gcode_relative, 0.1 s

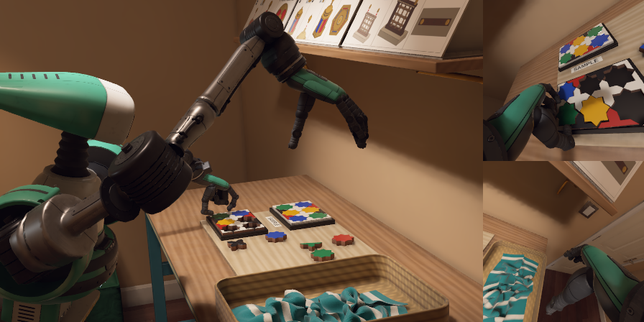R 585 -76 388, 0 0 -100, 100 0 0, 96, tips 15 -12 123, 21 106 124, 4 106 125, -13 107 122, -28 104 102. L 299 631 37, 0 -1 -100, -77 -64 0, 31, tips 16 -15 108, 16 -79 108, 6 -44 68, -10 -40 59, -21 -39 53. Base. Camera 534 -1268 636, -8 97 -23, 100 7 -6

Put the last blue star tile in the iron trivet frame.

T2 G91 G1 X5.3 Y-5.5 Z2.1 A0.0 B0.0 C-0.7 S31.6
T2 M100 (middle) 0.0 -0.1 1.1
